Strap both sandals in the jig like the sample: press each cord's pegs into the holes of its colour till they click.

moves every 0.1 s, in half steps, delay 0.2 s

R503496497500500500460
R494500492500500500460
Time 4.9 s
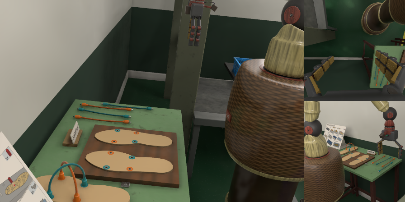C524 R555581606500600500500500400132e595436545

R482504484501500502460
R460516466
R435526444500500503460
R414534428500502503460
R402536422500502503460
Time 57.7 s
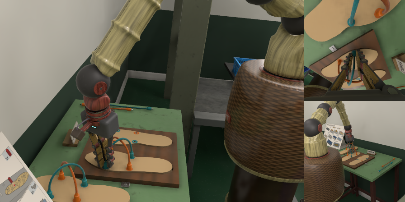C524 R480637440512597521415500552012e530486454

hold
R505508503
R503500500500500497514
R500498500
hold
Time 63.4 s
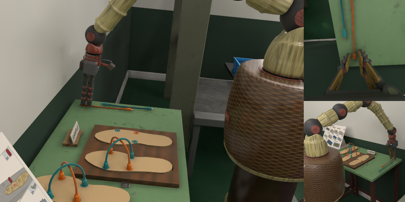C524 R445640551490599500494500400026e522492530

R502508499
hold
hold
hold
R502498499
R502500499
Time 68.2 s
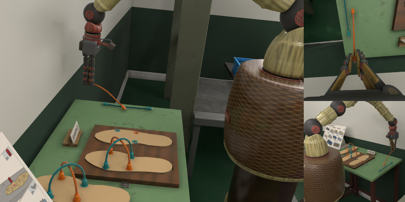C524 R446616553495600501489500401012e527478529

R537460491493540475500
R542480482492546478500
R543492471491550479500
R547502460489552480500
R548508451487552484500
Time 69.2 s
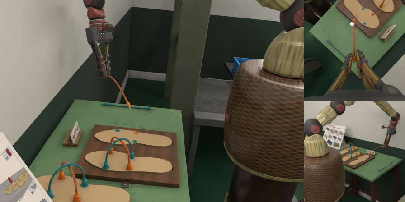C524 R465605541521594475423500436012e530474531

R551518436474548490500
R551518436470548491500
R553520435468546492500
R552522437465544495500
R552524437462542497500
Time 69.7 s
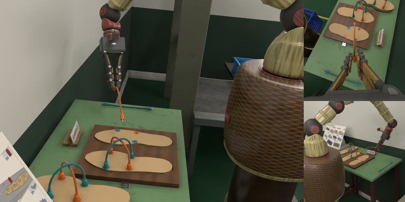C524 R477610524514585449403500474012e533472534

R552526440459540500500
R552528443457538504500
R551532446454536506500
R551536449452536510500
R549540453452532513500
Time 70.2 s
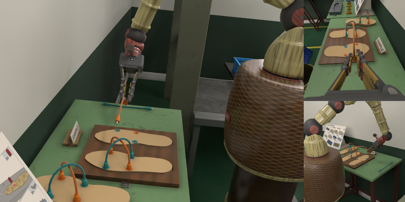C524 R489617509492563423401501510012e535477543

R544542462457528514500
R537544470462524513500
R527538479473516511500
R516526487485508507500
R506510495
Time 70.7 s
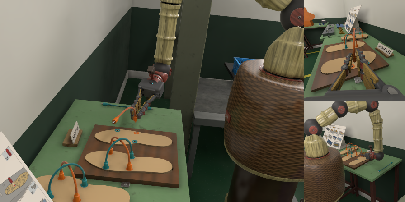C524 R500627499466529411407501536012e533502555

R503502497
Re489506506
hold
hold
hold
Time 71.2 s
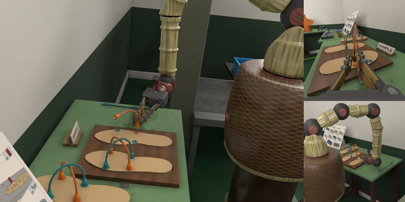C524 R502631497462522410408500539012e532511557

hold
hold
hold
R503498497
R502502496
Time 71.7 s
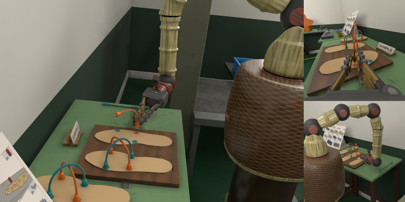C524 R502631497462522410408500539012e532511557

R501506494
R499510496
R499510496498502501500
R500508497
R502506496
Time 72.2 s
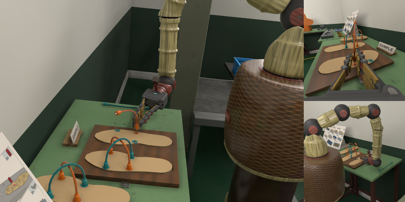C524 R501632497462522410408500539012e531512556

R502506499
R502506499
R503506500
R504504502
R504506502
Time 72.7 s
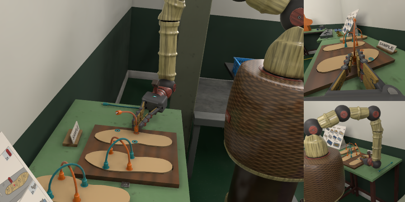C524 R501635497461521410408500540012e531515556

R504506502
R506508501
R506510501
R506512501
R506514498
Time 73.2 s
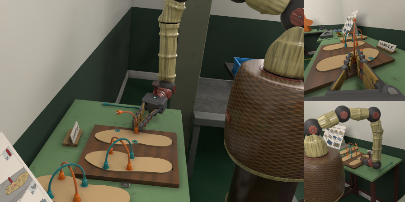C524 R501636497461520410408500540012e531517557

R506516498
R507516497
hold
hold
hold
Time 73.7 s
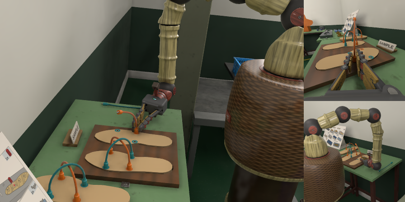C524 R501637497461519410408499540012e531519557

hold
R503504497
R500498497506498495514
R500496497
hold
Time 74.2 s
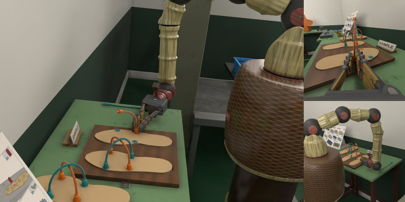C524 R501637497461519410408499540012e531519557

hold
hold
R503496497
hold
hold
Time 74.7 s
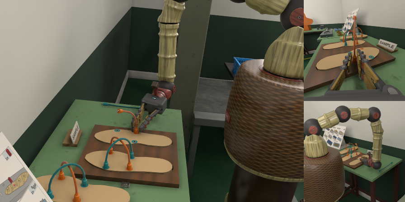C524 R501637497462521410408500539020e531517557

R502496499500500500530
R502486499
R502470499498502501500
R500446497494502502500
R501430494488502504500
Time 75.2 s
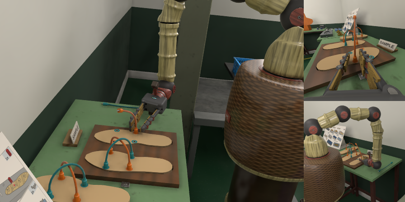C524 R501636497462522410408500539036e531516557

R493420488479504509500
R489422480472506513500
R483428470470506514500
R480436459468506515500
R482448453467506516500
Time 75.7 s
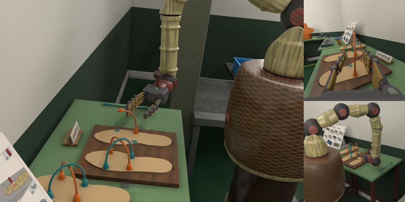C524 R500620495458508410409500542056e531510555

R488462453468506515500
R496476470478504510500
R502488483488502507500
hold
hold
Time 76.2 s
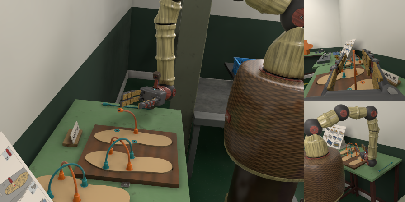C524 R495609485455482413411501546056e526517546

hold
hold
hold
R498498491502500499472
R492498481506498498500
R485500466511496494500
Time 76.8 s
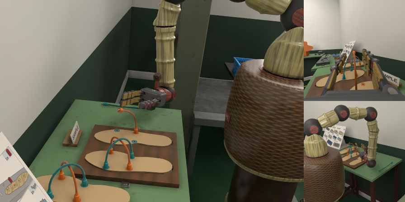C524 R495609485455479413411500547056e525518545

R479502455513494494500
R477502446512496496500
R477500446509498495500
R483498457
R489496470
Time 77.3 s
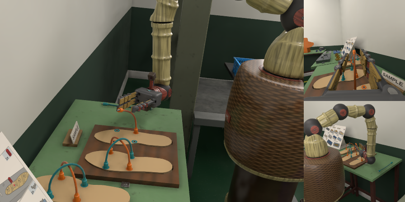C524 R491609477457487411410500544036e523513537

R497496487
hold
hold
hold
hold
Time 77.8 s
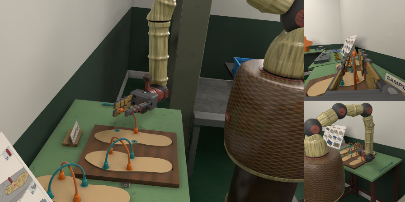C524 R488610470457490410410500543028e521512531

hold
hold
hold
R501498502
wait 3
R503496497501500502496
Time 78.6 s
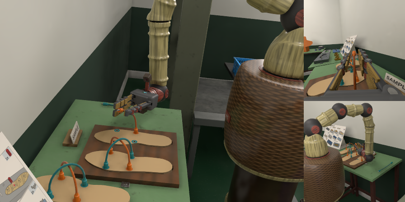C524 R488610470457490410410500543028e521512531

R503496497500500500472
R503496497
hold
hold
R502496499
hold
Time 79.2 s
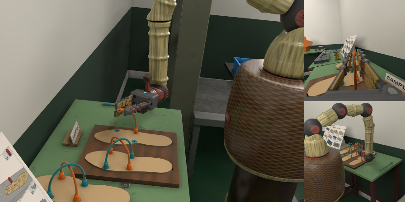C524 R488610470457490410410501543015e521512531

hold
hold
hold
hold
R503498500506500498500
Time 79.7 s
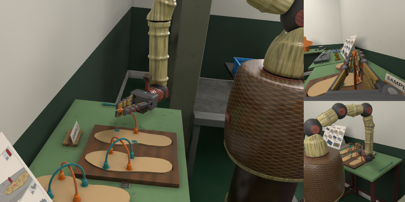C524 R488609470457490410410501543012e521512531

R503500503513502494500
R499502506527506489500
R499506508539508482500
R499508508548508477500
R499508508551508474500
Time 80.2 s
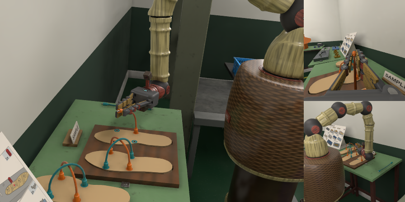C524 R488610470455500411411500545012e522506531

R498510507551508472500
R497510505550510470500
R497512505552510469500
R497512505552510469500
R497510505551510467500
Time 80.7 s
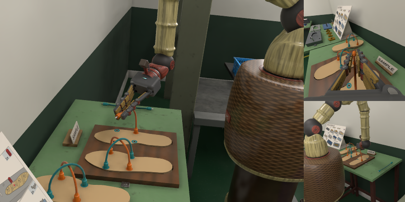C524 R487613473454546424415500552012e529477523

R497512503549510466500
R495514504549508466500
R495516504546508468500
R494510505536508474500
R495508504525506483500
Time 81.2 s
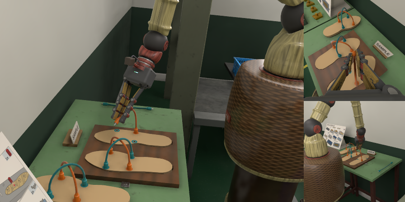C524 R487617474469584455419501559012e537458504

R498506504517504486500
R501506504516502487500
R501506504516502487500
R501508502516504487500
R501508502516504487500
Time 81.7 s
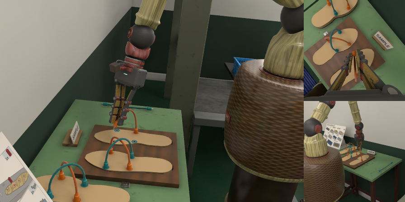C524 R485620475482596477422501563012e537456494

R501508504517504486500
R501508507517504486500
R499510508519504485500
R498510507520504487500
R496518508527506479500
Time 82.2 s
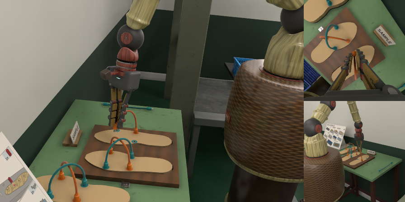C524 R484622475493599490424501565012e535459488

R495526509531508475500
R495526509530506476500
R498518507520504484500
R501506504509502492500
hold
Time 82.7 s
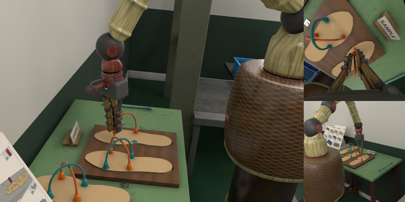C524 R482628476512599511427501569012e529470480

hold
hold
hold
R500500500
R500504503502500499500
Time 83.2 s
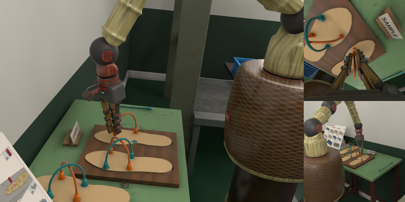C524 R482629477515598515428500569012e528473478

R501508504
R501510504500500497500
R501508502500500497500
R501508502
R501508502502500499500
